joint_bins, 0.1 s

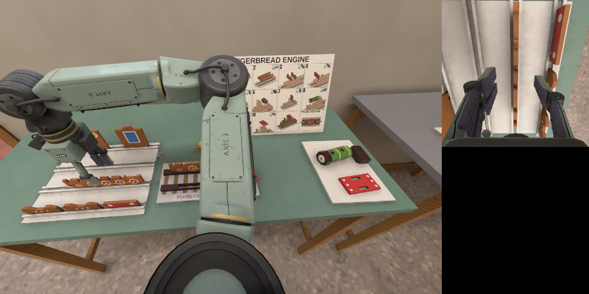R joints 12 110 -83 109 -68 91 8, 543 321 88, 0 -1 -100, -100 0 0, 57. Torso joints 618. Base. Head -5 48. Camera 235 -6 500, 67 -6 -74, -8 -100 0

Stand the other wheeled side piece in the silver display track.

127 128 127 127 127 128 128 122 128 128 128 128 128 128
